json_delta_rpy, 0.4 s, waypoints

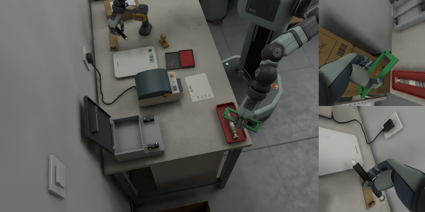R 536 -556 109, -14 3 -99, 96 -24 -15, 13, tips 13 23 105, 18 49 106, 4 48 105, -11 47 102. L 683 188 179, -1 0 -100, -100 -2 1, 43, tips 13 -12 105, 17 -68 106, 4 -68 106, -10 -67 102. Base. Camera 1225 292 1153, -37 -35 -86, -58 81 -8

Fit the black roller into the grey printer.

{"right": {"position": {"x": -6.0, "y": 58.2, "z": 29.5}, "rotation": {"roll": 0.4, "pitch": -0.7, "yaw": 17.5}, "grip": 0.00, "thumb": {"thumb_x": 0.0, "thumb_y": 15.4, "thumb_z": -4.2}, "index": {"index_x": -0.8, "index_y": -9.2, "index_z": -3.2}, "middle": {"middle_x": 0.1, "middle_y": -4.0, "middle_z": -1.9}, "ring": {"ring_x": 0.5, "ring_y": -1.5, "ring_z": -0.5}}, "left": {"position": {"x": -0.1, "y": 0.3, "z": 0.0}, "rotation": {"roll": -0.1, "pitch": 0.0, "yaw": 0.0}, "grip": 0.35, "thumb": {"thumb_x": 0.1, "thumb_y": -21.2, "thumb_z": -4.0}, "index": {"index_x": -0.4, "index_y": 12.1, "index_z": -1.4}, "middle": {"middle_x": 0.6, "middle_y": 5.2, "middle_z": -0.9}, "ring": {"ring_x": -0.4, "ring_y": 3.8, "ring_z": -1.0}}}
